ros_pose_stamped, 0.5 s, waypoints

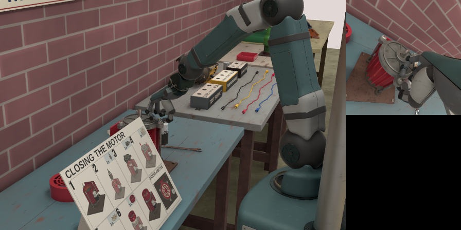R 557 -106 187, 0 0 -100, 97 -23 0, 1, tips 10 35 105, 25 58 107, 7 45 77. Base. Camera -236 1032 720, 52 -79 -34, -83 -56 2
pose: {position: {x: 0.5568, y: -0.1061, z: 0.1868}, orientation: {x: 0.784, y: 0.620, z: -0.002, w: 0.001}}
gripper: {position: 0.0009}
thumb: {thumb_x: 0.0104, thumb_y: 0.0353, thumb_z: 0.1055}
index: {index_x: 0.0254, index_y: 0.0576, index_z: 0.1072}
middle: {middle_x: 0.0068, middle_y: 0.0449, middle_z: 0.0771}
base: {forward: 0.0000, left: 0.0000, turn_left: 0.000}

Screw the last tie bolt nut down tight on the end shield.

pose: {position: {x: 0.5569, y: -0.1062, z: 0.1870}, orientation: {x: 0.784, y: 0.621, z: -0.002, w: 0.002}}
gripper: {position: 0.0079}
thumb: {thumb_x: 0.0170, thumb_y: 0.0310, thumb_z: 0.1060}
index: {index_x: 0.0179, index_y: 0.0641, index_z: 0.1079}
middle: {middle_x: 0.0068, middle_y: 0.0448, middle_z: 0.0772}
base: {forward: 0.0001, left: 0.0000, turn_left: 0.000}
